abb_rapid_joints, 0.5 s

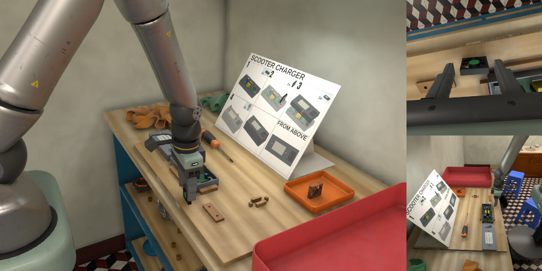R joints 4 31 14 127 -17 24 29, 436 52 853, 0 0 -100, 10 99 0, 58. Torso joints 534. Camera 119 -633 1391, 42 79 -45, 88 -47 1
MoveAbsJ [4.4,31.1,13.6,126.7,-17.3,23.9,29.2], vmax, fine, tool0;
g_MoveTo 58.0;
Set_torso [534.2];

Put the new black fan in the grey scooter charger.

MoveAbsJ [5.1,29.8,14.3,126.8,-16.7,25.0,28.7], vmax, fine, tool0;
g_MoveTo 29.0;
